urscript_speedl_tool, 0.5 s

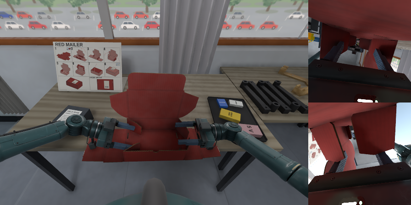R 102 454 332, -100 3 -2, 2 0 -100, 73. L -94 474 326, 91 41 4, -4 0 100, 82. Base. Head 0 41. Camera 534, 0 66 75, 100 0 0

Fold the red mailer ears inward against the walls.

speedl(in_tool([0.000, 0.000, -0.001, 0.00, 0.00, 0.00]), a=5) # right
rq_move(86) # right
speedl(in_tool([0.032, -0.001, -0.072, 0.00, 0.00, 0.00]), a=5) # left
rq_move(177) # left
set_base([0.000, 0.000, 0.000])
set_head([0.00, 0.00])
